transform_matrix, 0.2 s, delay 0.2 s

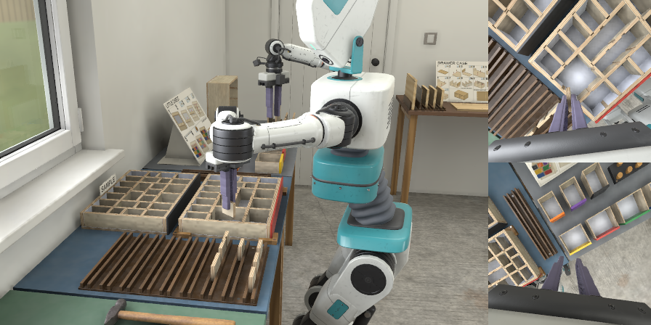R 400 -379 238, 0 0 -100, -45 -89 0, 30. L 345 227 102, -1 1 -100, -44 -90 0, 9. Base. Camera -151 1438 666, 33 -89 -32, -94 -35 0
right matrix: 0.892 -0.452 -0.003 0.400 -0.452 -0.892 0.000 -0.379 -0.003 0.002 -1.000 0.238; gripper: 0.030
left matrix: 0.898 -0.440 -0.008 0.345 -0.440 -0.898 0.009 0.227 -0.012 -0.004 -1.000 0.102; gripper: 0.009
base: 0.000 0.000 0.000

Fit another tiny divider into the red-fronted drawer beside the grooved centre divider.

right matrix: 0.892 -0.452 -0.003 0.400 -0.452 -0.892 0.002 -0.379 -0.003 0.000 -1.000 0.239
left matrix: 0.989 -0.150 -0.001 0.381 -0.150 -0.989 0.001 0.146 -0.001 -0.001 -1.000 0.103; gripper: 0.000
